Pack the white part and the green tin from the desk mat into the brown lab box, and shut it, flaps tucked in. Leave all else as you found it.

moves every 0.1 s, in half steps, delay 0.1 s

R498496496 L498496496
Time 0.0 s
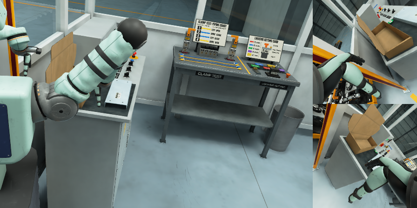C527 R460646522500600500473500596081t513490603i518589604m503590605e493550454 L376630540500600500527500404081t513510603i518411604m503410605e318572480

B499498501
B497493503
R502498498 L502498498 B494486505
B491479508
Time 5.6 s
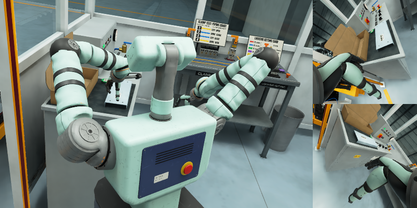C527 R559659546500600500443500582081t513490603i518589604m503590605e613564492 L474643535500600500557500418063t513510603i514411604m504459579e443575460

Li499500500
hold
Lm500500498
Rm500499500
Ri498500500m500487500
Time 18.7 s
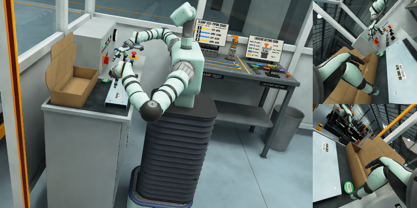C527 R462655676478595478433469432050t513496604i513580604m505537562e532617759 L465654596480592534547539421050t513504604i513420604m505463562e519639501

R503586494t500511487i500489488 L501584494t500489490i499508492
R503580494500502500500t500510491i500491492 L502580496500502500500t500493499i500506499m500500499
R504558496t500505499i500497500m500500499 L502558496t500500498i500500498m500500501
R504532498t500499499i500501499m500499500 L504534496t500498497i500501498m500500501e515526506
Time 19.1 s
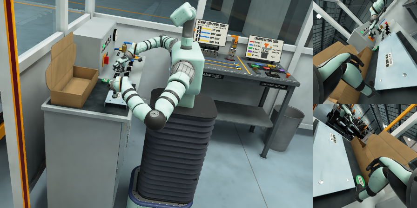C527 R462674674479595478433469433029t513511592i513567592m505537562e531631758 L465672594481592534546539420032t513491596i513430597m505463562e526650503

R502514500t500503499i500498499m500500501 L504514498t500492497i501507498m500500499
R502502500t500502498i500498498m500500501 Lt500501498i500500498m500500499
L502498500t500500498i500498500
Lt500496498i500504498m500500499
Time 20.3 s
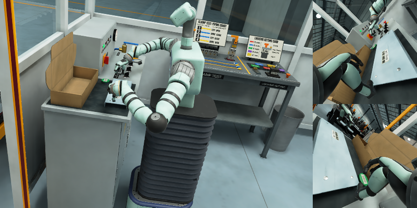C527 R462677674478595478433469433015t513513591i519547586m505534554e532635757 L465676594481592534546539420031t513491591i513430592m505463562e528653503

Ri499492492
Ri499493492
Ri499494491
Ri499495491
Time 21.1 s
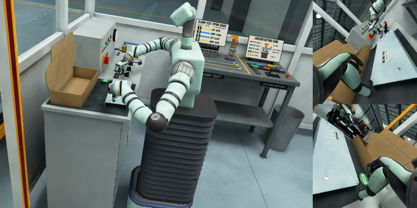C527 R462677674478595478433469433007t513513591i517531565m505534554e532635757 L465676594481592534546539420031t513491591i513430592m505463562e528653503

R502536500i500501494 L502536502
R502546500i500502496 L500548502
R501538494i500502497 L501538508
R502524486i500502497 L502522516
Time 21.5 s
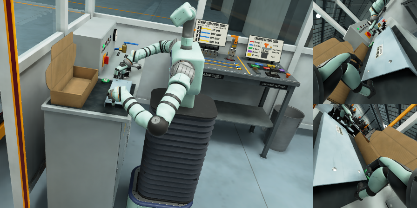C527 R462687673479595478433469433007t513513591i517532557m505534554e532643756 L465686595481592534546539420031t513491591i513430591m505463562e530659506

R502508480i500503497 L502508522
R504498479i501503497 L500500522498500500500
R502494486 L502496516494500497500
R501490492 L501492510491500495500
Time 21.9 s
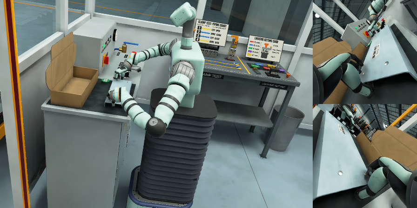C527 R462688670479595478433469433009t513513591i517535554m505534554e531647754 L464687599481593533546538420031t513491591i513430591m505463562e528662509

R502480496 L501482506489500495500
R504470498 L502470502489500495500
R504460500 L502460500493500495500
R502456500 L502458500496500496500
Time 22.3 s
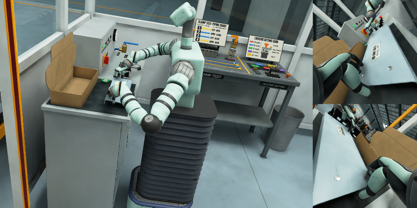C527 R462684669478595478433469433010t513513591i518535553m505534554e530646754 L464683600485595526548530417031t513491591i513430591m505463562e523659509

R502464500 L502466500496500498500
R502474498 L502476500
Li499501500
R504494500 Lt499500500
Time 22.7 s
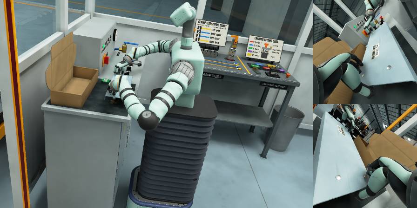C527 R462678669478595478433469433010t513512591i518535553m505534554e529641755 L464677600486596525548528417031t513491591i513430591m505463562e519655508

hold
hold
R494488501 L494488501
R484478500 L484478500
R470464499 L470466499498500498500
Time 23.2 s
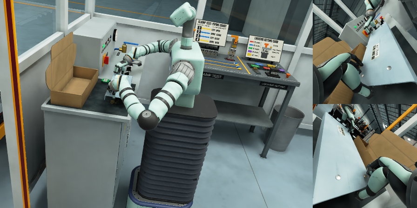C527 R462677669478595478433469433010t513512591i518535553m505534554e528640755 L464676600486596525548528417032t512491591i513430591m505463562e518654509

R460454501 L460454501t501499500e459476515
R454452499 L452450499
R451454495 L449452496i500501501
R446462486500502500500 L446460486498500500500t500499499
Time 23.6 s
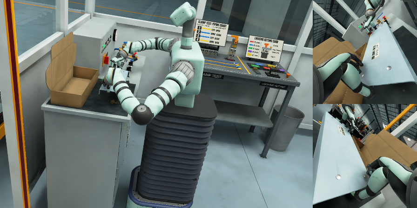C527 R451667669479595478433469433010t513512591i518535553m505534554e519634753 L453667600487596524548527417031t513491591i513430591m505463562e508648512

R441472476 L439470475
R436484465500502502500 L432480465496502500500i500501500
R433492457498502502500 L429486458
R430496454 L426488454496500500500
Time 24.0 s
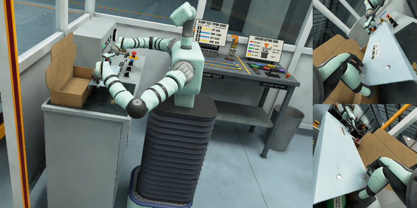C527 R439663664479595478432469433010t513512591i518535553m505534554e510636747 L440662595487596523547526416031t513490591i513431592m505463562e504644513

R428496452 L426490452496500500500
R430498452500504502500 L426490452496500500500
R430498452 L426490454494500503500t500501500
R430496452498502502500 L426490454494500503500
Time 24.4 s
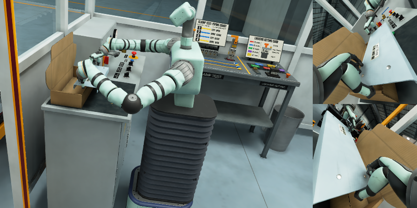C527 R422664654478595477431469434010t513512591i518535553m505534554e496639733 L423660585488597522546525415030t513490591i513431592m505463562e498641518

R430498454498502502500 L426490454494500501500
R433498455 L429492456494500501500
R439498461500504502500 L435492461494500503500
R456496471 L455492473
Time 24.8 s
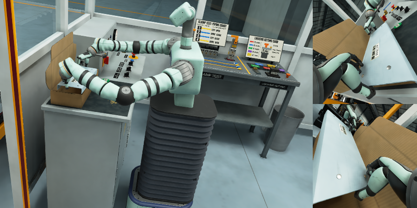C527 R406664643478595476431468435010t513512591i518535553m505534554e486639717 L406659574488597520545523414031t513491591i513431591m505463562e489637527

R476496483 L476492485496500500500
R493496493 L493494493
R502496500 Lt500499499
L504496502
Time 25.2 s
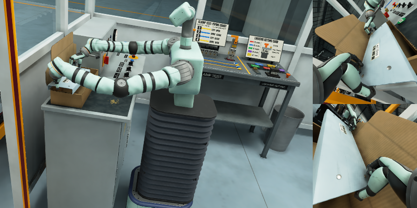C527 R399664638478595476430467436010t513512591i518535553m505534554e482638709 L398659569488597519544523413031t513491591i513431591m505463562e484632534

hold
Li500500499
hold
R504504502498500500500 L504498504496500500500
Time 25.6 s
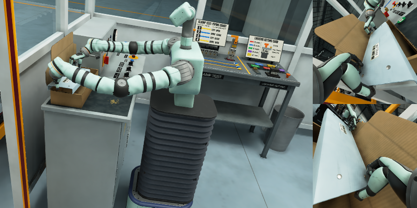C527 R399664638477594477430467436010t513512591i518535553m505534554e482638709 L398659569487597519545522413031t513490591i513431591m505463562e484632534

R504516504 L505500507492500501500
R505532506496500498500 L505502511488500501500i500500501
R505544506494500499500 L506506513484500500500
R505550506492500501500 L506508515482498500500
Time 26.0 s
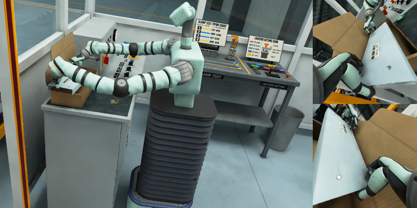C527 R399669639477594475430466437010t513512591i518535553m505534554e483641709 L398660570487598514544518412031t513490591i513431590m505463562e484632534

R503550508492502501500 L504506518480500500500
R503548506494502501500 L504504518480500500500
R505544506494500501500 L504502516482500500500
R504532504 L505500511488500499500
